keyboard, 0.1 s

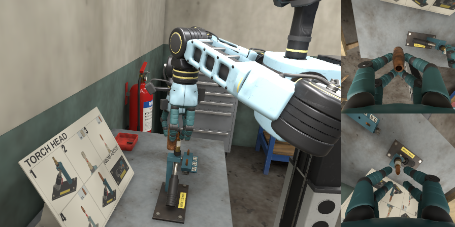R 36 367 821, 1 100 0, 46 0 -89, 22, tips 19 -19 131, 19 19 131, -19 18 131, -19 -19 131. L 42 277 621, -1 100 0, 1 0 100, 16, tips 18 17 130, 19 -15 130, -19 -5 130, -19 5 130. Base. Camera 602, 2 34 94, 100 -7 0

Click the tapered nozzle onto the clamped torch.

R> d4 s2 q12 x1 L> x15
